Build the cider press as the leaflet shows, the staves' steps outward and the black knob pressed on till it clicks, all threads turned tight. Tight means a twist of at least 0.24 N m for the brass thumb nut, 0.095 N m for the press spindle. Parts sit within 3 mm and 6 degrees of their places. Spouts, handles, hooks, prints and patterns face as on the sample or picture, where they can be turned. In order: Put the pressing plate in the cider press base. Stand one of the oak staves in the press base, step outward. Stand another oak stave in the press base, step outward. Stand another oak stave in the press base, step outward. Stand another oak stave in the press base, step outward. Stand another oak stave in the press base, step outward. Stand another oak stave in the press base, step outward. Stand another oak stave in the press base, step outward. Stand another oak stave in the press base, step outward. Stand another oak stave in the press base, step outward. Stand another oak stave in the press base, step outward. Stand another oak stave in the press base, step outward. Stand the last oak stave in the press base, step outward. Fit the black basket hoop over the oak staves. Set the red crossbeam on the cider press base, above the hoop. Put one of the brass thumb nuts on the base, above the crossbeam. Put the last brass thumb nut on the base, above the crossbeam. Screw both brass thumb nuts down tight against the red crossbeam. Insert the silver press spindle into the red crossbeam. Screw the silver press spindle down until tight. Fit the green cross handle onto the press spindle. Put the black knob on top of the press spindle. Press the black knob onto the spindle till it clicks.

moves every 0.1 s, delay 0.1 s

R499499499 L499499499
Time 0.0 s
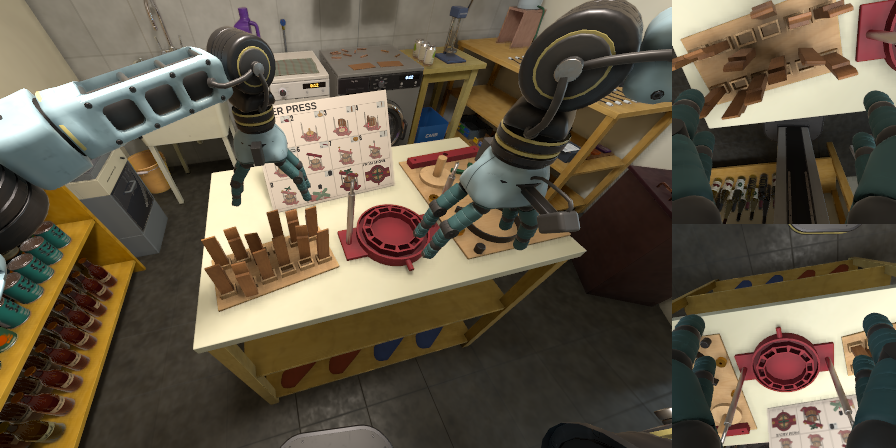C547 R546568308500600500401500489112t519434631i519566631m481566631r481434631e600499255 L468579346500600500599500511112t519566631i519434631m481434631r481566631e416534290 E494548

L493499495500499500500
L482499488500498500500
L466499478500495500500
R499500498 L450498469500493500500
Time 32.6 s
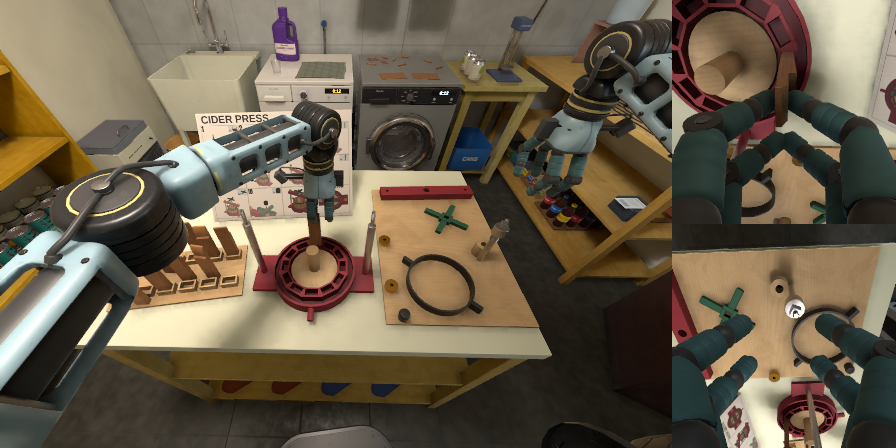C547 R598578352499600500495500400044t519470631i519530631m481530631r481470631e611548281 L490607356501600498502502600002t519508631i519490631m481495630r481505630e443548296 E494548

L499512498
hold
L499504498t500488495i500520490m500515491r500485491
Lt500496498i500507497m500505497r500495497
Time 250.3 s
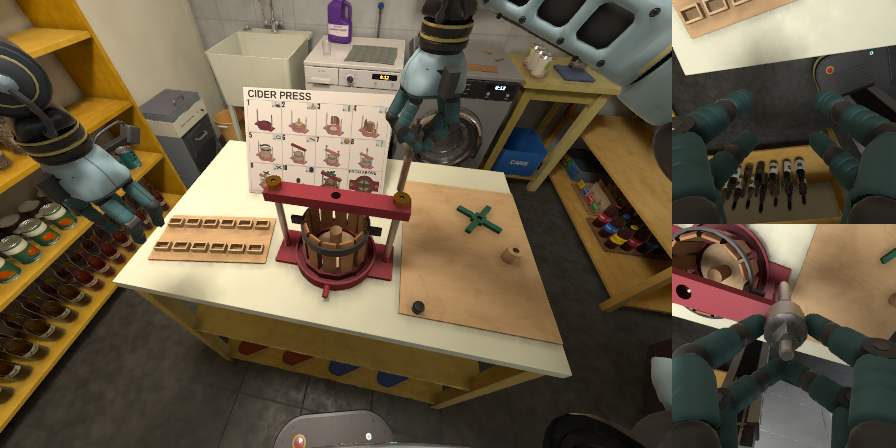C549 R529556346501600500598499521023t519481631i519521631m481505626r481495626e586525296 L418576317500600500594500466044t519530631i519470631m481471631r481529631e376541255 E496550

R427474488501455501500e438482508
R433485485501459501500e446485503
R454503487501471501500e467494502
R476517492501484501500e487501502
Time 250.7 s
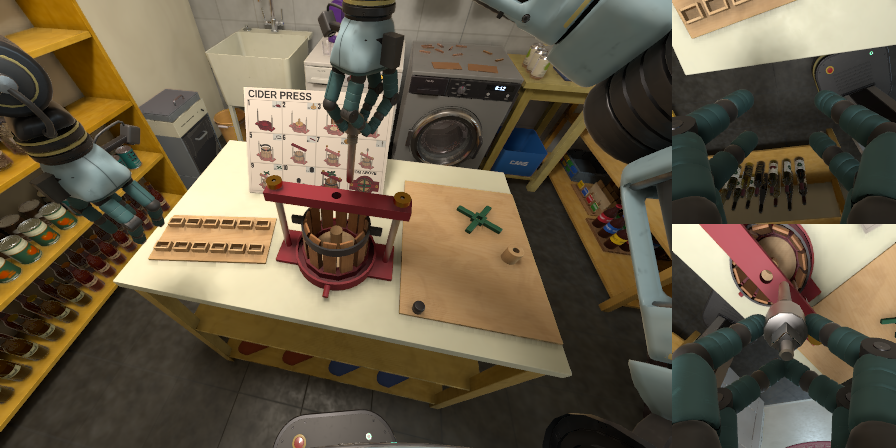C549 R506549343501600500575499566023t519481631i519521631m481505626r481495626e566518299 L418576317500600500594500466044t519530631i519470631m481471631r481529631e377541255 E496550

R494518496
R502511499500499501500
R503503499
hold
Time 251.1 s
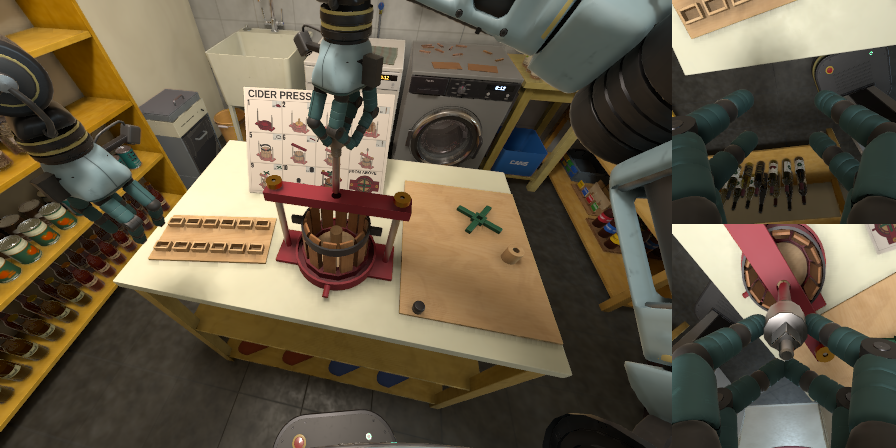C549 R502554342501600500569499572023t519481631i519521631m481505626r481495626e563518299 L418576317500600500594500466044t519530631i519470631m481471631r481529631e376541255 E496550

hold
hold
hold
hold
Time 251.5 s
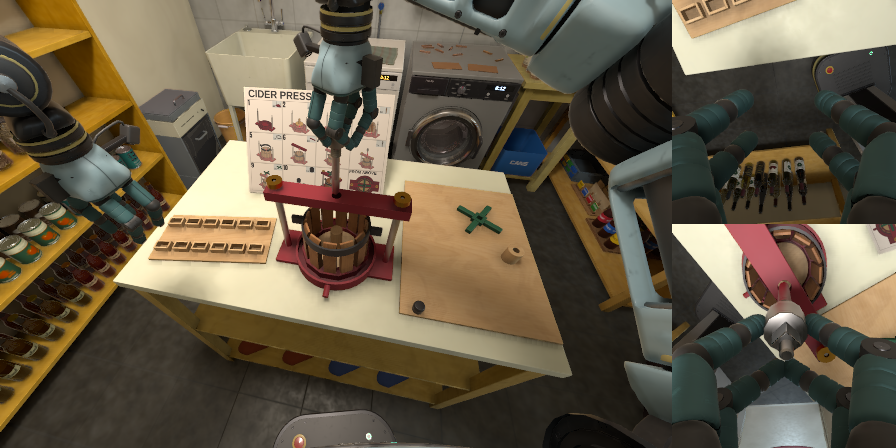C549 R502554342501600500569500572023t519481631i519521631m481505626r481495626e563518300 L418576317500600500594499466044t519530631i519470631m481471631r481529631e377541255 E496550

R504499499 L502499499
hold
hold
hold
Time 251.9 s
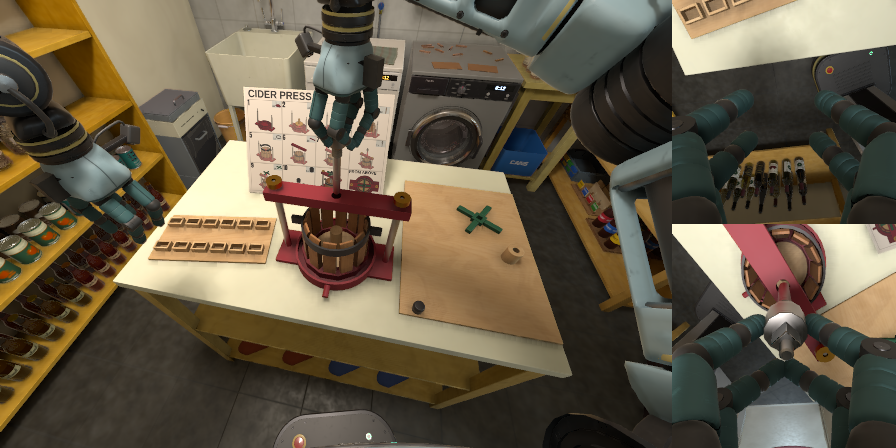C549 R502554342500600500569500572023t519481631i519521631m481505626r481495626e564518299 L418576317500600500594500466044t519530631i519470631m481471631r481529631e376541256 E496550

R502502497501499500500
R501506497
R501512497
R501517497
R501524498
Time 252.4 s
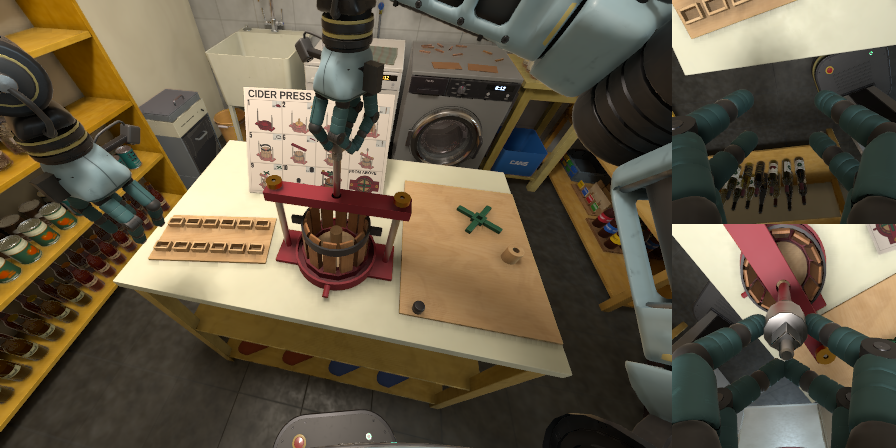C549 R502556341501600501569499573023t519481631i519521631m481505626r481495626e565519300 L418576317500600500594500466044t519530631i519470631m481471631r481529631e376541256 E496550

R501529498
R502534499
R502535499
R502533499
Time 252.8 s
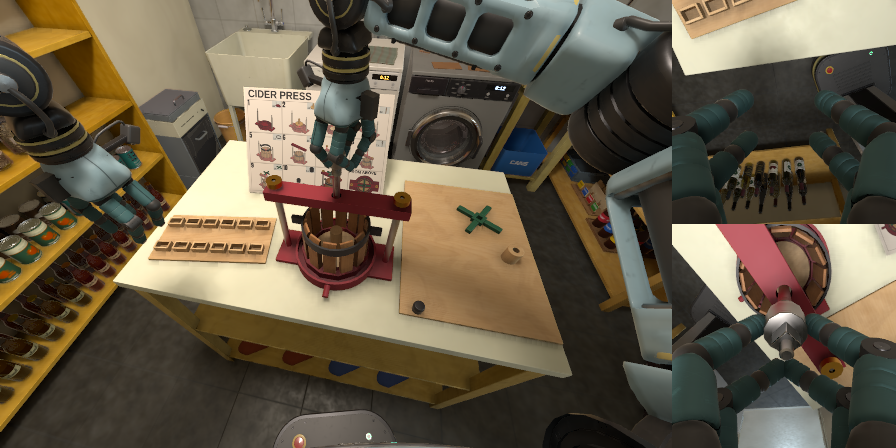C549 R502565341501600501569499573023t519481631i519521631m481505626r481495626e567523301 L418576317500600500594500466044t519530631i519470631m481471631r481529631e376541256 E496550

R501529498
R501519498
hold
hold
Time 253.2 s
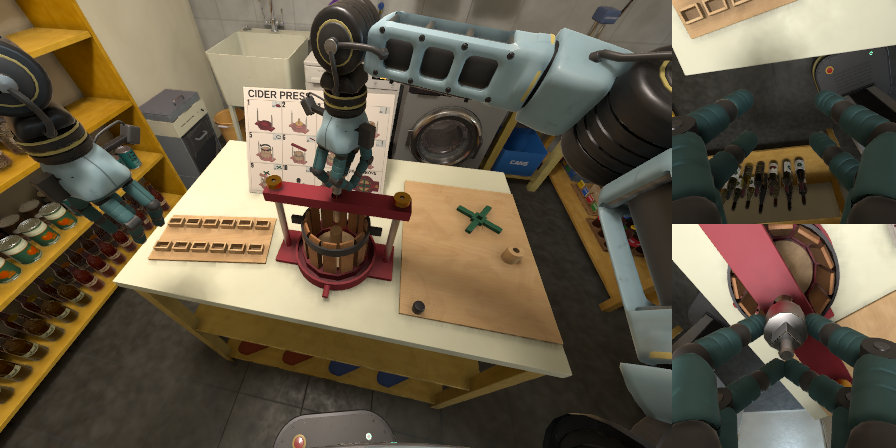C549 R502576341501600501569499573023t519481631i519521631m481505626r481495626e568527302 L418576317500600500594500466044t519530631i519470631m481471631r481529631e376541255 E496550

hold
hold
hold
Rt500521492i500466482
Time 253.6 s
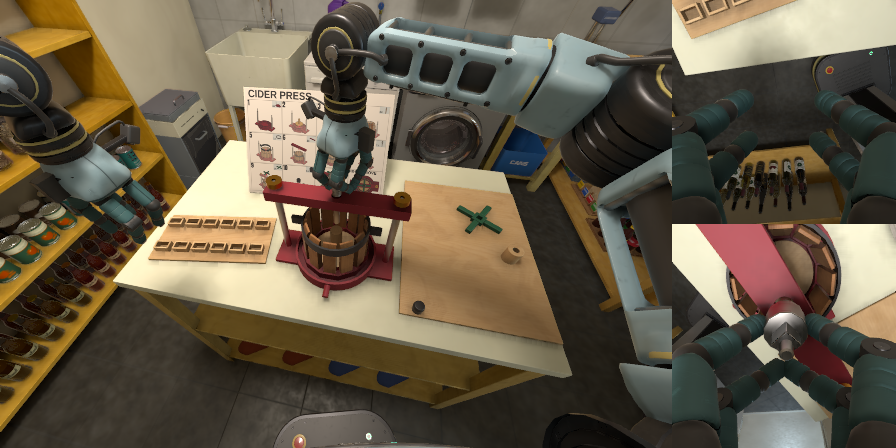C549 R502577341501600501569499573023t519481631i519521631m481505626r481495626e569527303 L418576317500600500594500466044t519530631i519470631m481471631r481529631e376541256 E496550

hold
hold
R500498498501499500500
hold
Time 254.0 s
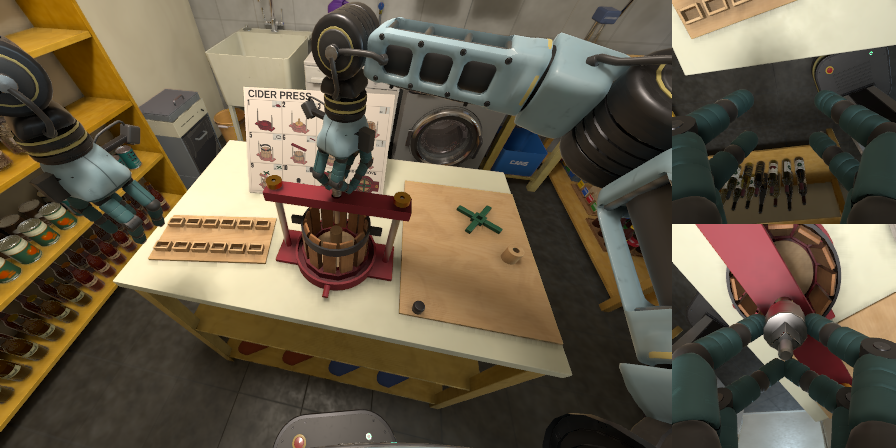C549 R502577341501600501569499573023t519481631i519521631m481505626r481495626e569527303 L418576317500600500594500466044t519530631i519470631m481471631r481529631e376541255 E496550

R500500499
R500502499
R501504499
R501505499
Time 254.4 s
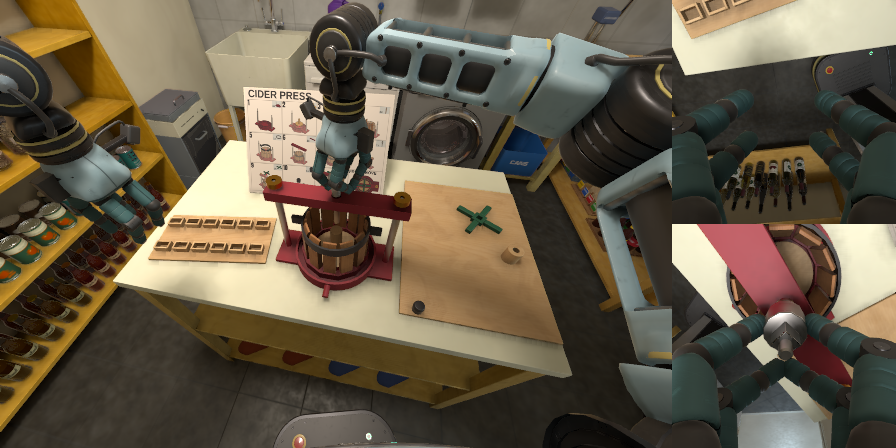C549 R502577341501600501568498573023t519481631i519521631m481505626r481495626e568527303 L418576317500600500594500466044t519530631i519470631m481471631r481529631e376541256 E496550

R501506499
R501506498
R501504498501500500500
R501498499500500500500
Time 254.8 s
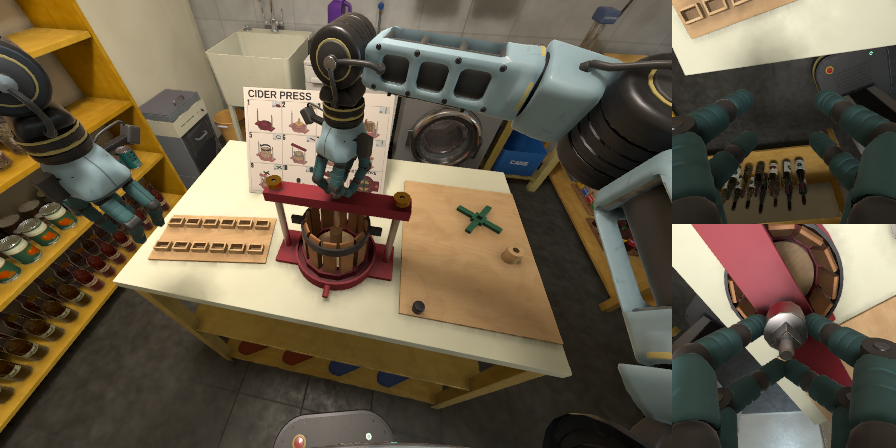C549 R502579341501600501568498573023t519481631i519521631m481505626r481495626e568528303 L418576317500600500594500466044t519530631i519470631m481471631r481529631e376541256 E496550

hold
hold
hold
hold
